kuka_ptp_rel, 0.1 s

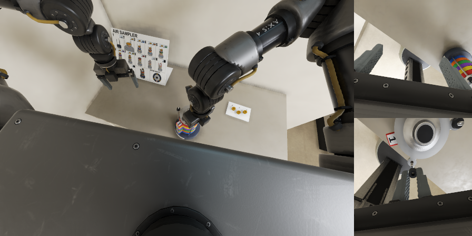R joints 104 -5 -106 133 -68 -1 -2, 302 -27 275, 0 0 -100, 73 -68 0, 15. L joints 116 49 -119 133 -72 6 7, 401 320 317, 0 0 -100, 29 -96 0, 110. Torso joints 880. Base. Camera 108 11 751, 39 8 -92, 20 -98 0

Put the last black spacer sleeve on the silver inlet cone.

R: PTP_REL {A1 -0.30, A2 -0.12, A3 -0.21, A4 -0.43, A5 -0.02, A6 -0.21, A7 -0.33}
R: GRIP(0.0)
L: PTP_REL {A1 -0.01, A2 -0.05, A3 0.01, A4 -0.02, A5 0.01, A6 0.01, A7 0.03}
